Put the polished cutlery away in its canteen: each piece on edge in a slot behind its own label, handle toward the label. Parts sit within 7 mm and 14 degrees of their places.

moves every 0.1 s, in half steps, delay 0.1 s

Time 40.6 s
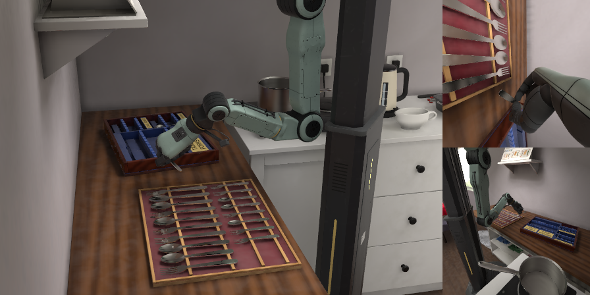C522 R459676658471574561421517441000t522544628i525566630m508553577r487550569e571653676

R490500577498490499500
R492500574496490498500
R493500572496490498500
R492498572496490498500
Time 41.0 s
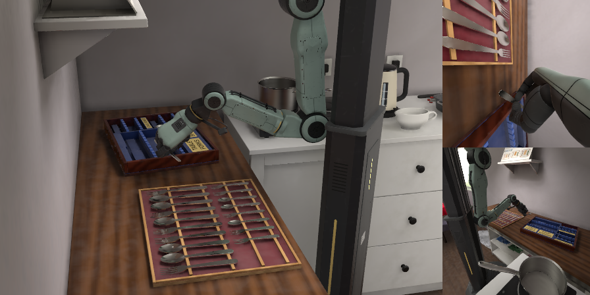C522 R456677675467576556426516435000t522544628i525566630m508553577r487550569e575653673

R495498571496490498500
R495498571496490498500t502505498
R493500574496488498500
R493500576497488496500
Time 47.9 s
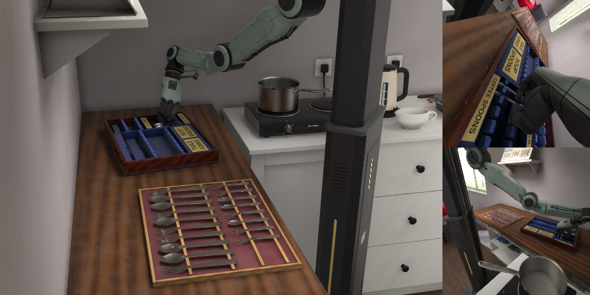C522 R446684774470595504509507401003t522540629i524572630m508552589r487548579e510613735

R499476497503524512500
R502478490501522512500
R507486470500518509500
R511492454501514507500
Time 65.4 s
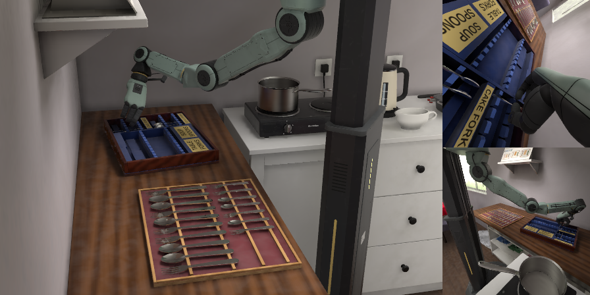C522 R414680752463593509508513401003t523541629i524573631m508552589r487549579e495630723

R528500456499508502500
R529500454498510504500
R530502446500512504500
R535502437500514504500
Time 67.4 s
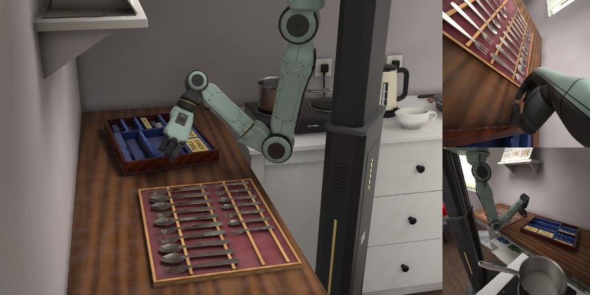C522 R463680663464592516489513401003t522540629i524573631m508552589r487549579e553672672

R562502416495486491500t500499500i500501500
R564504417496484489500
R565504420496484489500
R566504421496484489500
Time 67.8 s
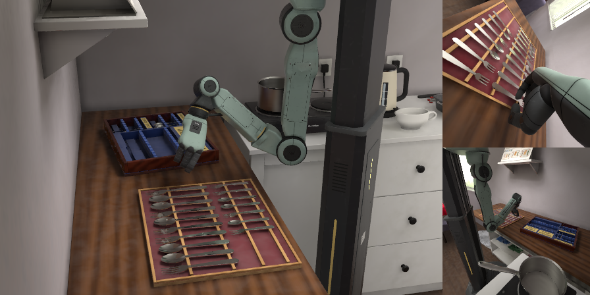C522 R478681644468594511500511401004t522539629i524573631m508552589r487549579e561672671

R569504420494482488500
R568504422494480488500
R567504423497482488500
R562504421498488490500
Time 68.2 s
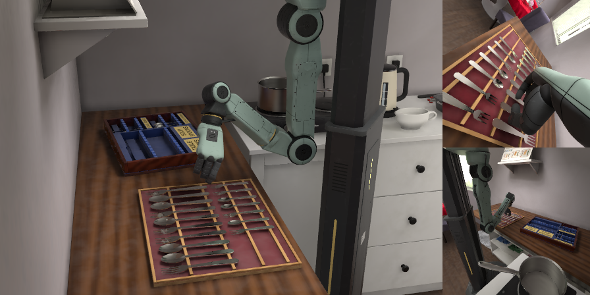C522 R493681627475597505514509401005t522539629i524573631m508552589r487549579e566672673

R556504420496492494500
R551504420
R549504421497498496500
R549504419498498495500
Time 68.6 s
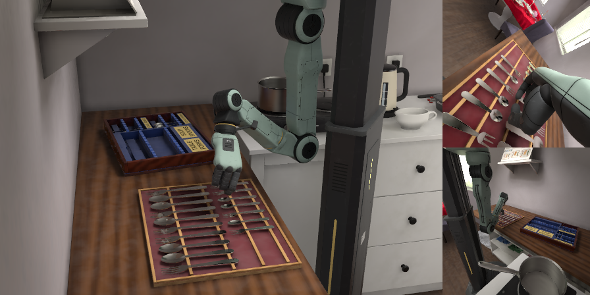C522 R506682609478597504519508402005t522539629i524574631m508552589r487549579e566672676

R550504418
R551506416497498496500
R553508412497496496500
R548512419497498496500
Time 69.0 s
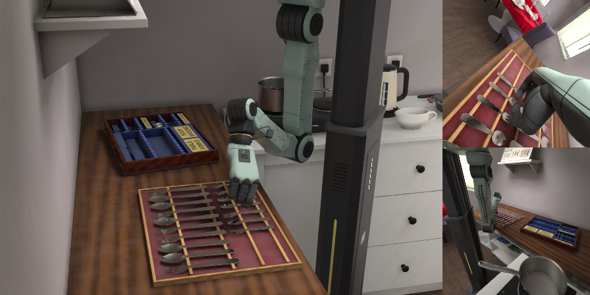C522 R518683591480598504520508402005t522539629i524574631m508552589r487549579e561672673

R536524438
R522530462497498496500
R509528482
R500520496
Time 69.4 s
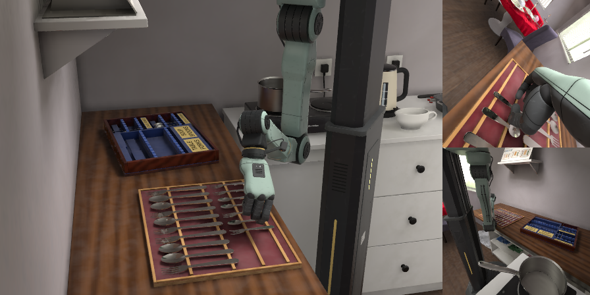C522 R525688580482598503521507403005t522539629i524574631m508552589r487549579e560672671

R500510500
hold
hold
R497512501499500502500
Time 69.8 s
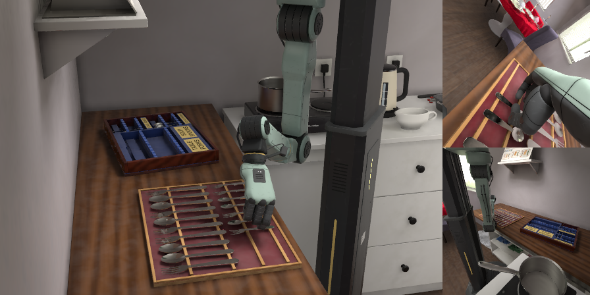C522 R525690579482598503521506402005t522539629i524574631m508552589r487549579e561672672

R496524503
R498526504
R499520502t500501500i500499500
R499516502
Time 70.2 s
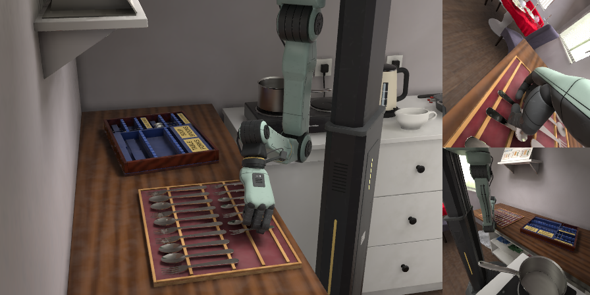C522 R525695580482598502521506402005t522539629i524574631m508552589r487549579e562672675

R500512500
R500506500t500501500
hold
Rt500501500i500498500
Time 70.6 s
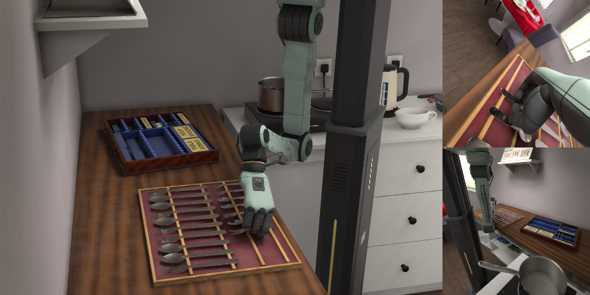C522 R525697580482598502521506402003t522540629i524572631m508552589r487549579e563672676

Rt500504500i500495500
hold
Rt500504500i501495500
Rt500500499i500499499
Rt501502498i501497498m500500498r500500498
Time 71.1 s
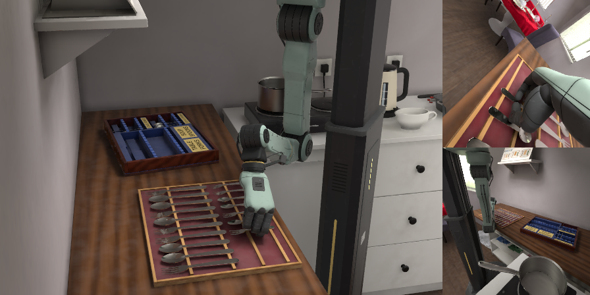C522 R525697580482598502521506402000t522543629i524569631m508552589r487549579e563672676

Rt501503498m500500496r500500496
Ri501496498
Ri500497499m500500496r500500497
Rm500500496r500500497
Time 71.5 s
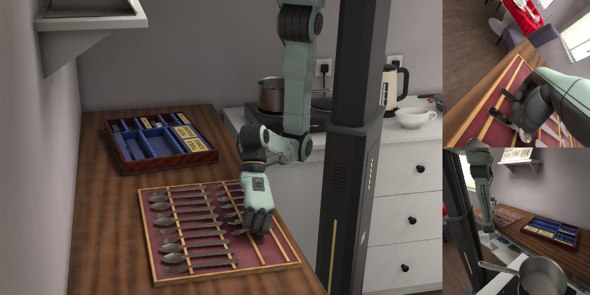C522 R525697580482598502521506402000t522543628i525568630m508552585r487549576e563672676

Rm500500496r500500497
Rt500504499m500500496r500500497
Rm500500496r500501497
R500498500
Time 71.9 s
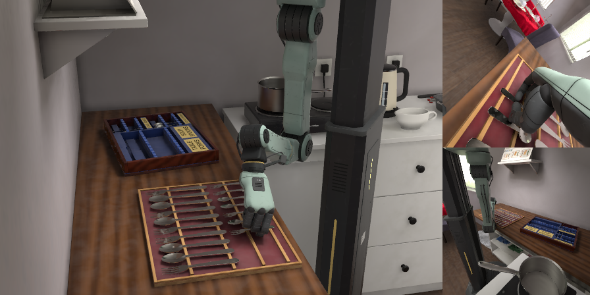C522 R525697580482598502521506402000t522543628i524568630m508553580r487549572e563672676

R500496500i501497499m500501498r500501498
R500496500
R500494500i501496499r500501499
R500494500
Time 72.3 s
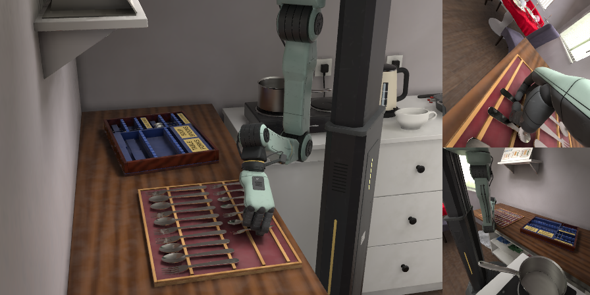C522 R525696580482598502521506402000t522544628i525567630m508553578r487550570e562672675

R500488500
R499472502t501504498
R497456507
R483442527499500502500
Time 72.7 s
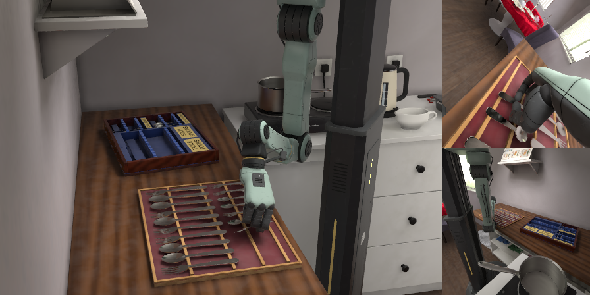C522 R525691580481598502521506402000t522544629i525566630m508553578r487551569e561672673

R469436547
R457452568501502503500
R447474583503502504500
R445490587503502504500
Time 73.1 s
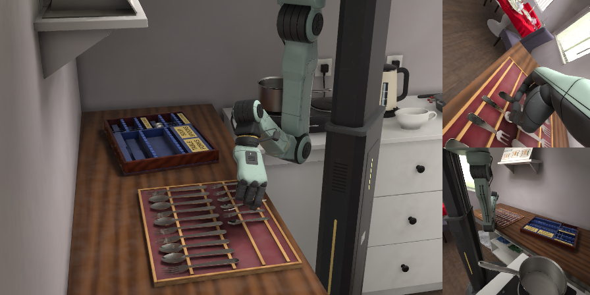C522 R517680592480598501520506402000t522544629i525566630m508553578r487551569e562672673

R447498583503502504500
R448500582503502504500
R445498583505502504500
R441498583506508507500
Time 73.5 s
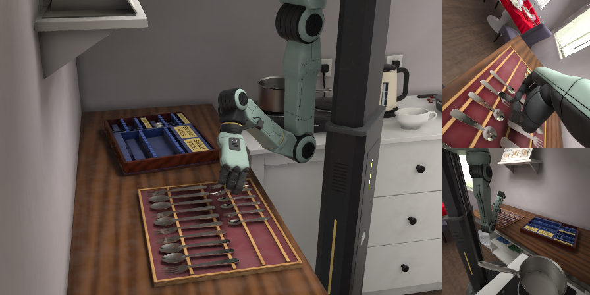C522 R505679611477597502519506402000t522544629i525566630m508553578r487551569e565672674

R435500580504514511500
R431500580503516512500
R429498579506518512500
R429498579506518512500
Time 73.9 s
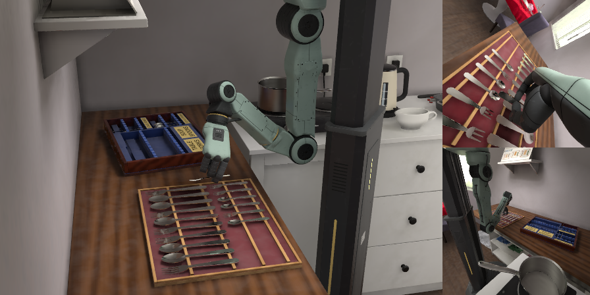C522 R490678629471596506509509401000t522544629i525566630m508553578r487551569e564672672

R429500579506518512500
R432500583506516512500
R434498584506514512500
R435498584506514510500t502505497
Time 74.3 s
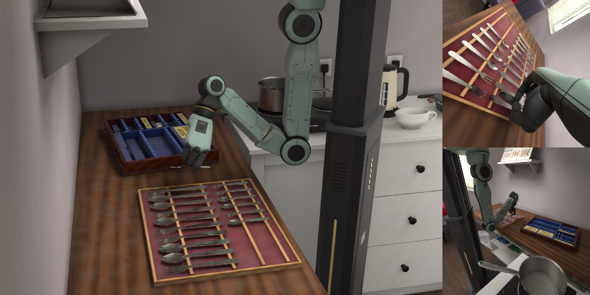C522 R475678647465593512496511401000t522544629i525566630m508553578r487551569e558672671

R435498586505512509500
R436500587506510507500
R440500589506508507500
R441500592504506506500
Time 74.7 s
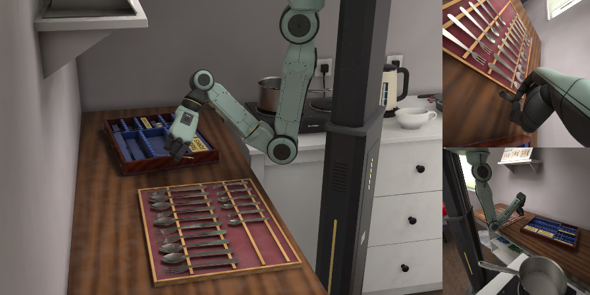C522 R461677666461590517487513402000t523544629i525566630m508553578r487551569e548671674

R443498592505504504500
R445498593505502504500
R446500594505502504500
R446500594
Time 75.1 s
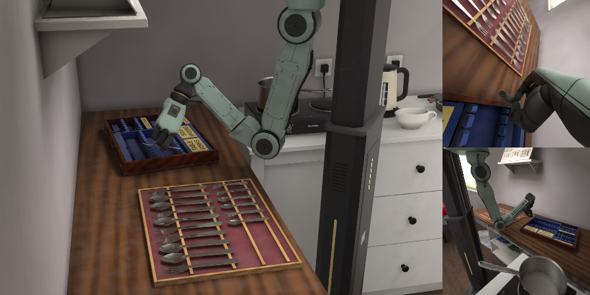C522 R448677687458589520485515402000t523544629i525566630m508553578r487551569e536668681

R447498592503502504500
R451498594503500504500
R454500598504498502500
R455500598504496502500
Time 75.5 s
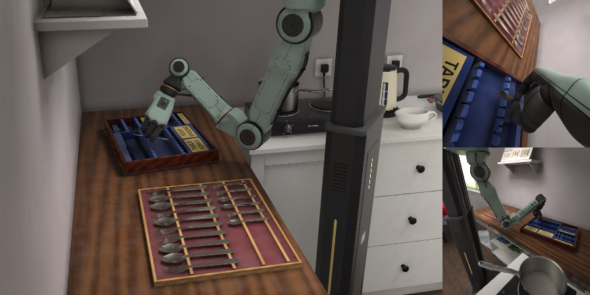C522 R437677708457588521485516402000t523544629i525566630m508553578r487551569e524663692

R455498598502494501500
R456498597503490499500
R455498594502486496500
R458500584502484496500
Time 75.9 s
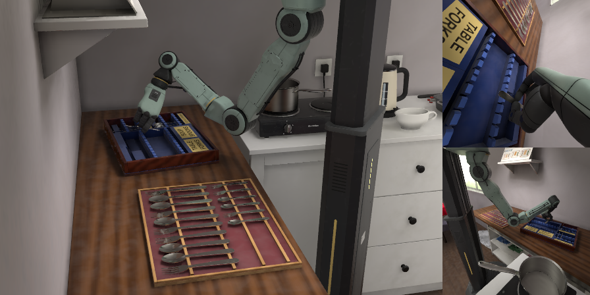C522 R427677730456588519491517402000t523544629i525566630m508553578r487551569e512653706

R461500572502486496500
R465498565502486496500
R466498557502488496500
R467500551502490496500
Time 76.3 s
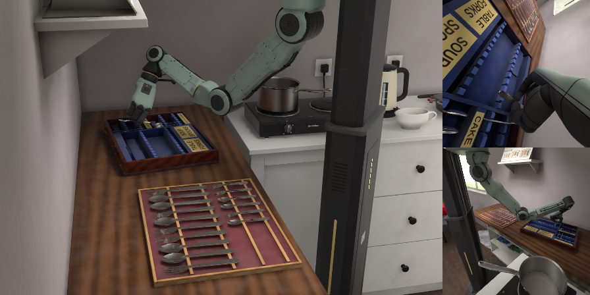C522 R418677746457589513504517401000t523544629i525566630m508553578r487551569e501639718

R468502549501492498500
R471504546501494498500
R478516536
R484526524502498501500
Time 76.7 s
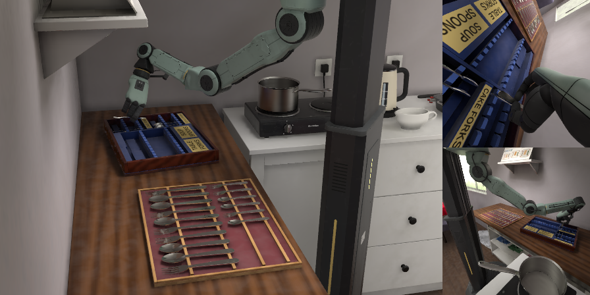C522 R412678756458590511510516402000t523544629i525566630m508553578r487551569e494625726

R493518510
R498504504
R500500500
hold
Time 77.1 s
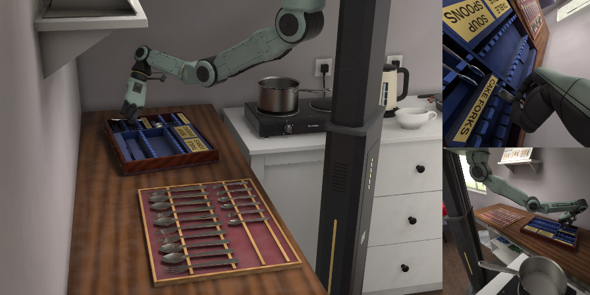C522 R410681759458590511510517402000t523544629i525566630m508553578r487551569e493623727

R501502498
R503512499
R503520499502502501500
R502524501
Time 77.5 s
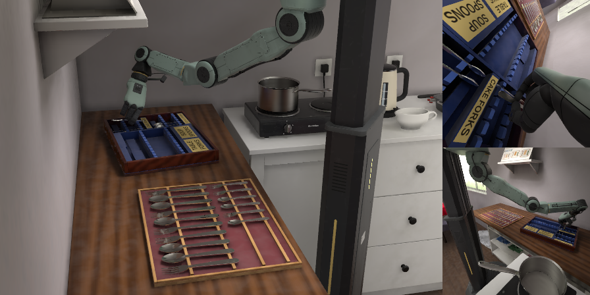C522 R411683758458590511510517402000t523544629i525566630m508553578r487551569e494624726

R500524500t501503498i500499500
R500518500t500501499
R500510500t500499500i500501500
R500504500
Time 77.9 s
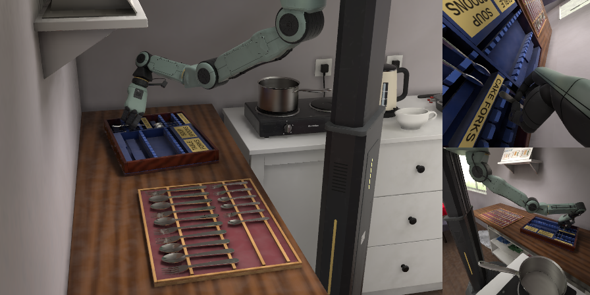C522 R411688758458590512509518402000t523544629i525566630m508553578r487551569e494624726

R500502500t500499500i500501500
R499500502t500499500i500501500
Rt500497500i500504500
R498500504
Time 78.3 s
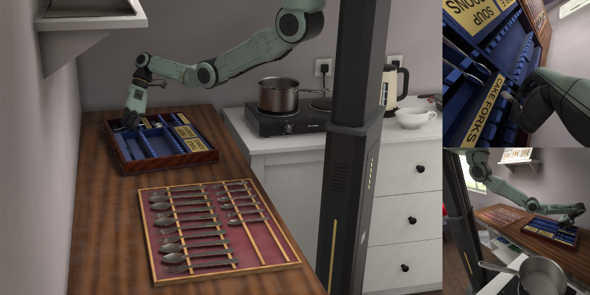C522 R411688759458590512509518402000t523543629i525567630m508553578r487551569e493624727

R498500504i499504500
R498498504
R497498505
R497496505m500499502r500499502
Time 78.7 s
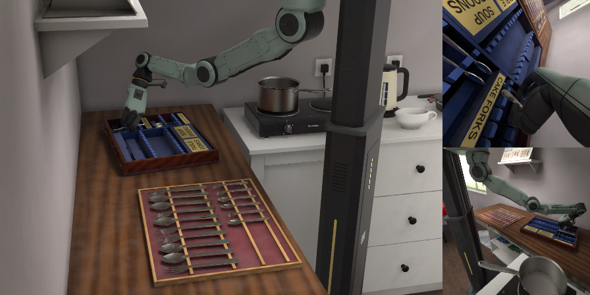C522 R410688759458590512509518402003t523540629i524572630m508553578r487551569e493622728

R497492505m500499504r500499503
R500486504r500499503
R500484504
R499490502m500500504r500499504
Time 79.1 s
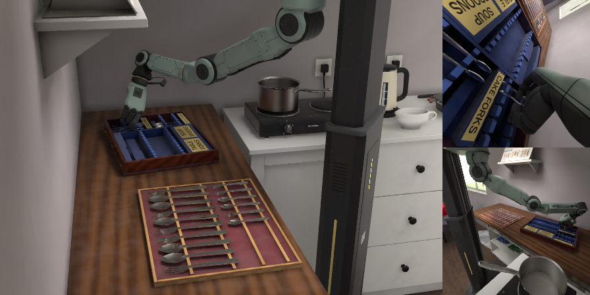C522 R410685761458590512509518402003t523540629i524572630m508552581r487550572e492621728

Ri500500501m500500506r500499505
Rm500500506r500499505
Rm500500504r500500504
Rm500500503
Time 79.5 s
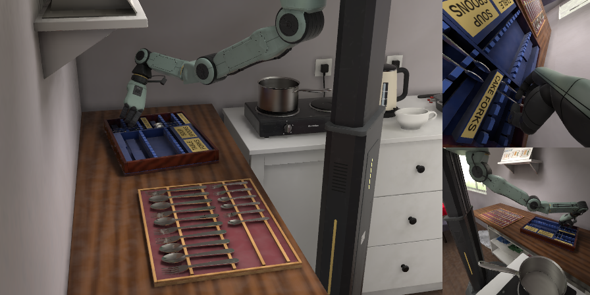C522 R410685761458590512509518402003t523540629i524572631m508552587r487548577e492621728

R500492500e500490500
R500478500e500478500
R500466500e500464500
R501456498e500458500
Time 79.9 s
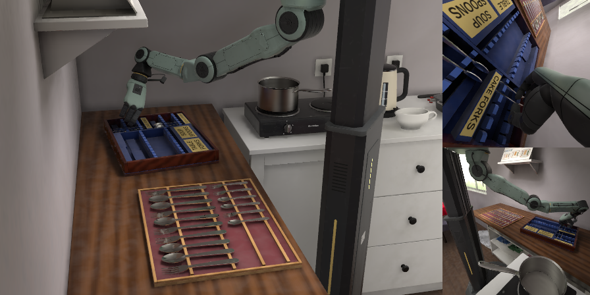C522 R410681761458590512509518402003t523540629i524572631m508552590r487549579e492616728

R501446498e500456500
R500446500e500456500
R500454500e499456502
R500458500e499456502
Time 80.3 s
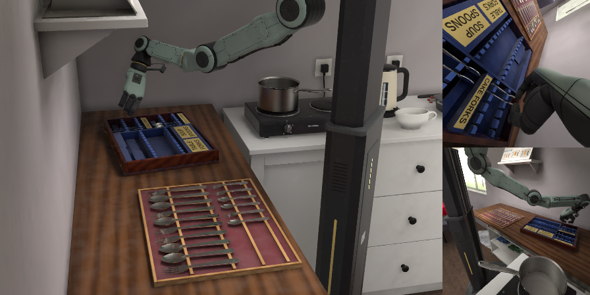C522 R410670761458590512509518402003t523540629i524572631m508552590r487549579e492606728

R500456500e500456500
R500456500e500456500
R500458500e500456500
R500458500e500456500
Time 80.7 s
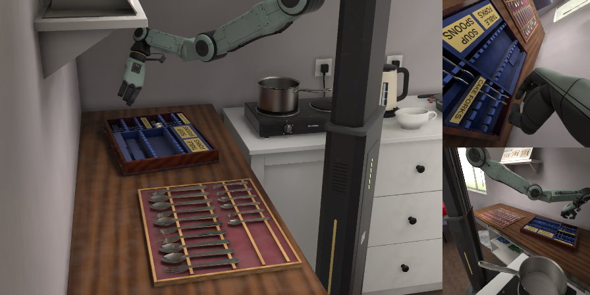C522 R410660761458590512509518402003t523540629i524572631m508552590r487549579e492597728

R500458500e500458500
R500462500e500458500
R500472500e499458502
R500484500e499474502
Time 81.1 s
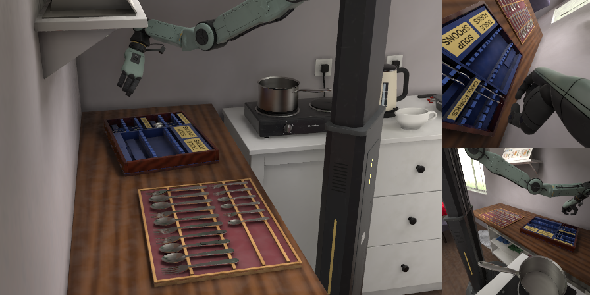C522 R410651761458590512509518402003t523540629i524572631m508552590r487549579e492587728

hold
hold
hold
hold
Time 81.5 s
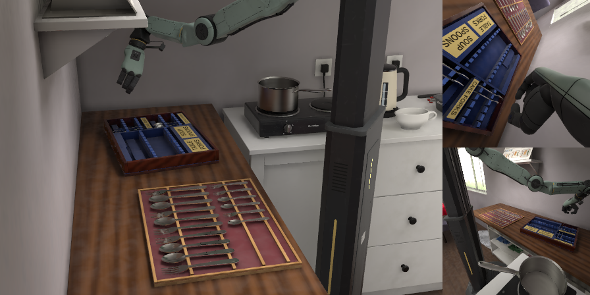C522 R410650761458590512509518402003t523540629i524572631m508552590r487549579e492586728

R502500496
R508510479
R515524459
R521534437498500499500
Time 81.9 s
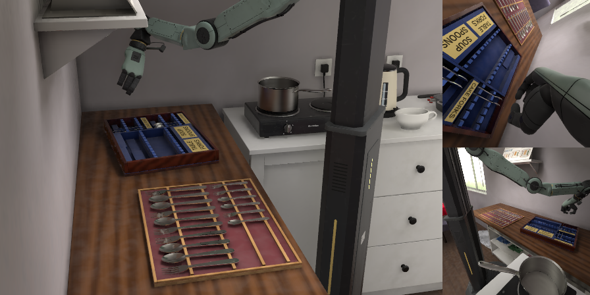C522 R411653756458590512509518402003t523540629i524572631m508552590r487549579e495593725

R526536422499498497500
R530536414499498497500
R532534409
R533532407497500496500
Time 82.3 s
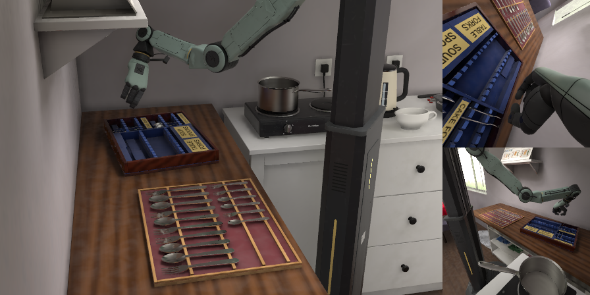C522 R418661738459590511510517402003t523540629i524572631m508552590r487549579e504610711

R531528406
R530526408497498496500
R533526407
R532522405497498496500
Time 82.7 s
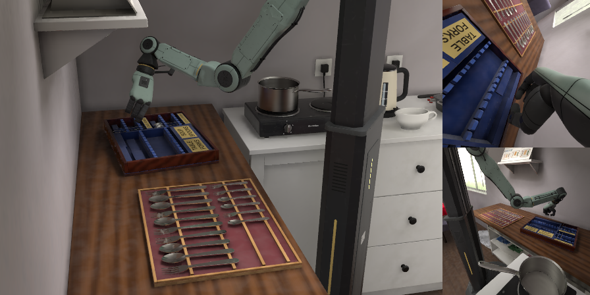C522 R425667717461591510511516402003t523540629i524572631m508552590r487549579e513622698

R532520405
R532518405497498496500
R534518405i500501500
R531518406497500496500
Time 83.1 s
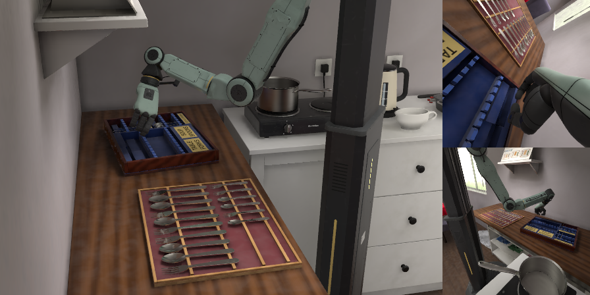C522 R433671695463592509512515402003t523540629i524572631m508552590r487549579e523629687

R532516405497500496500
R532514405497498496500
R534514405497498496500
R534512405497498496500
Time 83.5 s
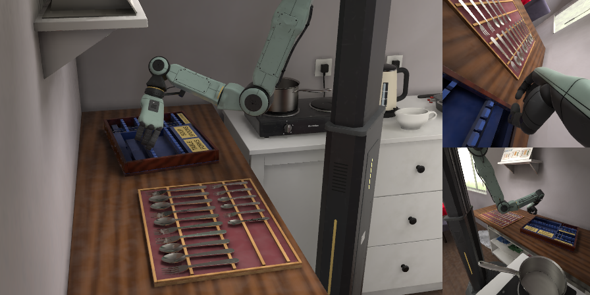C522 R440674673466594508513513402004t523540629i524573631m508552590r487549579e532633678

R532510405496498498500
R532510405496498498500
R534512405495498496500
R532510405495498496500
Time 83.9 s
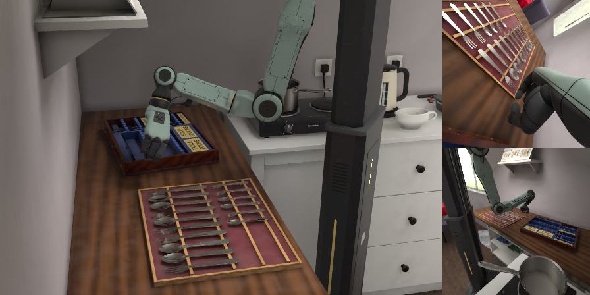C522 R448677652468595507515512402004t523540629i524573631m508552590r487549579e540636673

R532508405497498496500
R533508403497498496500
R533508403t499499500
R534508405496498498500
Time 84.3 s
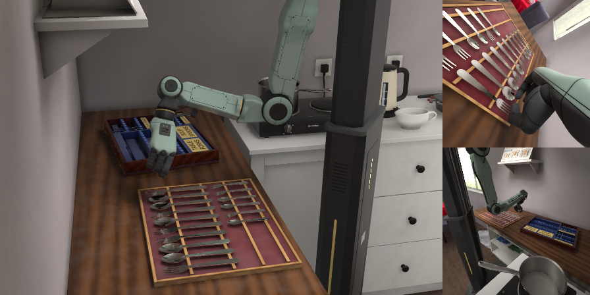C522 R455679630470595506516511402004t523540629i524573631m508552590r487549579e546636669

R532506405495498496500
R533506403495498496500
R531506402495498496500
R530506404
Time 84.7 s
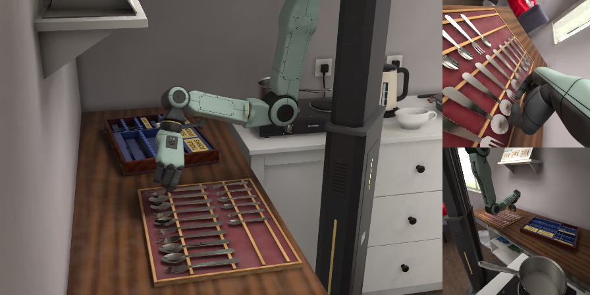C522 R463681609473596504517509402004t522539629i524573631m508552590r487549579e547637666

R531504402497498496500i499501500
R533504403497498496500
R533504403495498496500
R532504405495498496500
